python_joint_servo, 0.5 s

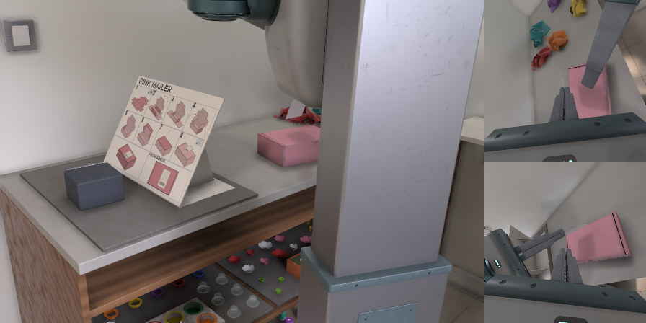R joints 108 60 -140 116 -51 5 -158, 594 -224 1076, 40 67 -63, -4 -67 -74, 3. L joints 94 -1 -114 97 -135 59 -138, 651 -185 1068, 59 -30 -75, -80 -32 -50, 0. Torso joints 873. Base. Camera -739 435 1381, 90 -27 -35, -28 -96 2
right.servo_j([1.887, 1.040, -2.451, 2.020, -0.885, 0.095, -2.750])
right.gripper.move(0.003)
left.servo_j([1.635, -0.016, -1.988, 1.689, -2.362, 1.031, -2.401])
left.gripper.move(0.000)
torso.move(0.873)
base.move(0.000, 0.000, 0.000)

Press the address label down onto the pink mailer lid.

right.servo_j([1.755, 0.937, -2.183, 1.712, -1.159, 0.559, -2.768])
right.gripper.move(0.000)
left.servo_j([1.506, -0.040, -2.060, 1.592, -2.549, 0.905, -2.450])
